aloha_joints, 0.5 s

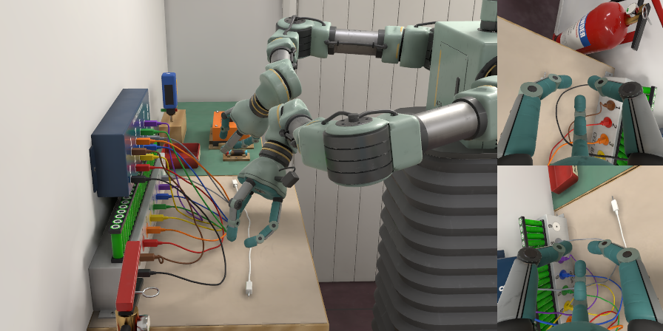R joints 94 19 -102 105 110 -138 3, 566 -158 161, 48 -50 -72, -48 53 -69, 27, tips 0 -22 147, 18 11 147, -18 11 147. L joints 85 31 -97 112 106 -145 6, 546 241 123, 43 53 -73, 45 57 69, 27, tips 0 21 147, 19 -11 147, -19 -11 146. Torso joints 425. Base. Camera 549 1194 635, -2 -93 -37, -100 2 0
[1.483, 0.550, -1.692, 1.949, 1.854, -2.523, 0.101, 0.19, 0.000, 0.021, 0.147, 0.019, -0.011, 0.147, -0.019, -0.011, 0.146, 1.640, 0.336, -1.779, 1.829, 1.924, -2.416, 0.059, 0.19, 0.000, -0.022, 0.147, 0.018, 0.011, 0.147, -0.018, 0.011, 0.147, 0.425, 0.000, 0.000, 0.000]

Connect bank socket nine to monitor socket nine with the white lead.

[1.555, 0.372, -1.922, 1.789, 2.050, -2.405, 0.436, 0.19, 0.000, 0.022, 0.146, 0.018, -0.011, 0.147, -0.018, -0.011, 0.147, 1.526, 0.465, -1.876, 1.801, 1.878, -2.351, 0.215, 0.19, 0.000, -0.021, 0.147, 0.019, 0.011, 0.146, -0.018, 0.010, 0.147, 0.422, 0.000, 0.000, 0.000]
